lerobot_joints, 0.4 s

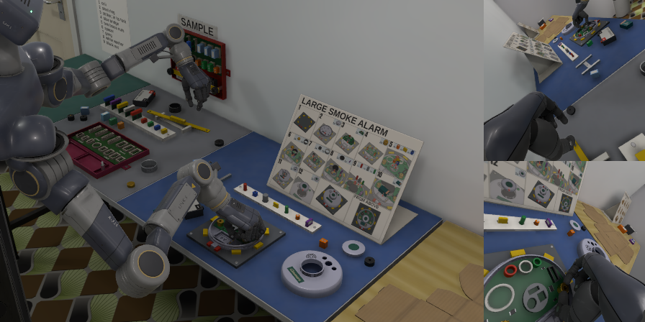R joints 37 52 -83 96 14 -88 75, 539 -154 20, 5 -1 -100, 92 -40 5, 5, tips 17 33 106, 18 60 108, 7 45 63, -10 42 56, -22 42 51. L joints 60 72 -52 47 87 -96 -78, 527 456 115, 0 0 -100, -49 87 0, 12, tips 15 -28 124, 15 -65 125, 7 -44 74, -10 -40 66, -21 -39 59. Torso joints 551. Base. Camera 209 -1402 1070, 21 82 -53, 97 -25 -1
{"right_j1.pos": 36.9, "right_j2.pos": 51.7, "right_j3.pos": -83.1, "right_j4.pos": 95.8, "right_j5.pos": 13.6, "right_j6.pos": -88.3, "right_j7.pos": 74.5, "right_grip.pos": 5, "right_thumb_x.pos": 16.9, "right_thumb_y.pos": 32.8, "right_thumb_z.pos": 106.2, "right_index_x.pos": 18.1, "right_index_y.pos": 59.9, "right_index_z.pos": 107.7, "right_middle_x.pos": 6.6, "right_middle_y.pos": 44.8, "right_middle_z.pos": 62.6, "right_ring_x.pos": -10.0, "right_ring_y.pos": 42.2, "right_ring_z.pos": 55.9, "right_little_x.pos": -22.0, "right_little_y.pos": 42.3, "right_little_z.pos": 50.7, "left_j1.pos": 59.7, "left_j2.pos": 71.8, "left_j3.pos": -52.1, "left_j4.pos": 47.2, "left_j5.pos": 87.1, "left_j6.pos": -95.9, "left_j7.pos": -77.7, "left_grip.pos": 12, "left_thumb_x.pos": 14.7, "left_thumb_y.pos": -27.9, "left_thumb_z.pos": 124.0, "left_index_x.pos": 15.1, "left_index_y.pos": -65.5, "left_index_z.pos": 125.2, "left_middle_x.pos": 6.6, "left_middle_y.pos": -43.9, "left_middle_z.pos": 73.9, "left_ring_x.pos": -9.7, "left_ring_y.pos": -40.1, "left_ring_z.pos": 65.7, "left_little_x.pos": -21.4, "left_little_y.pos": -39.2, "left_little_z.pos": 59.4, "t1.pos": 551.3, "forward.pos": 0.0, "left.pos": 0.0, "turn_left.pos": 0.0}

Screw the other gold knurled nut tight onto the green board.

{"right_j1.pos": 31.0, "right_j2.pos": 51.5, "right_j3.pos": -80.3, "right_j4.pos": 92.1, "right_j5.pos": 11.4, "right_j6.pos": -96.2, "right_j7.pos": 83.9, "right_grip.pos": 0, "right_thumb_x.pos": 18.0, "right_thumb_y.pos": 41.9, "right_thumb_z.pos": 101.7, "right_index_x.pos": 19.3, "right_index_y.pos": 51.4, "right_index_z.pos": 103.2, "right_middle_x.pos": 6.7, "right_middle_y.pos": 44.9, "right_middle_z.pos": 62.5, "right_ring_x.pos": -10.5, "right_ring_y.pos": 41.7, "right_ring_z.pos": 56.6, "right_little_x.pos": -21.7, "right_little_y.pos": 42.3, "right_little_z.pos": 50.5, "left_j1.pos": 59.6, "left_j2.pos": 71.8, "left_j3.pos": -52.1, "left_j4.pos": 47.2, "left_j5.pos": 87.1, "left_j6.pos": -95.9, "left_j7.pos": -77.7, "left_grip.pos": 12, "left_thumb_x.pos": 14.7, "left_thumb_y.pos": -28.0, "left_thumb_z.pos": 124.0, "left_index_x.pos": 14.6, "left_index_y.pos": -65.4, "left_index_z.pos": 125.2, "left_middle_x.pos": 6.4, "left_middle_y.pos": -44.0, "left_middle_z.pos": 73.0, "left_ring_x.pos": -9.7, "left_ring_y.pos": -40.0, "left_ring_z.pos": 65.3, "left_little_x.pos": -21.1, "left_little_y.pos": -39.3, "left_little_z.pos": 59.5, "t1.pos": 551.6, "forward.pos": 0.0, "left.pos": 0.2, "turn_left.pos": 0.0}
